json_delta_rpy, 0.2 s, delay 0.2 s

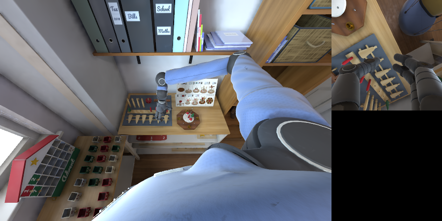R 624 -212 181, -6 6 -100, -57 82 9, 34, tips 0 -29 177, 15 28 178, -15 27 178. Base. Head -23 53. Camera 125 -37 979, 55 -23 -80, -39 -92 0

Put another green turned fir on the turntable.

{"arm": {"position": {"x": 40.9, "y": 37.8, "z": -1.2}, "rotation": {"roll": -0.3, "pitch": -0.5, "yaw": -7.8}}}
